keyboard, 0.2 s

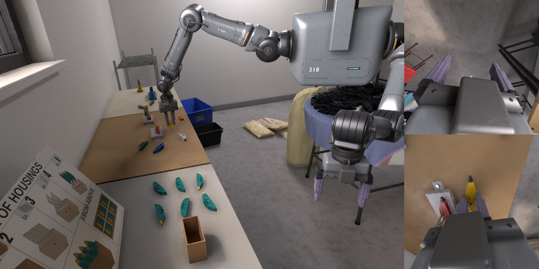R -214 490 1269, 0 100 0, 96 0 29, 22. L 326 459 537, 0 100 0, -95 0 31, 94. Base. Camera 532, -4 41 91, 100 8 0

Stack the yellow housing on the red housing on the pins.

R> a11 r39 s9 e1 x4
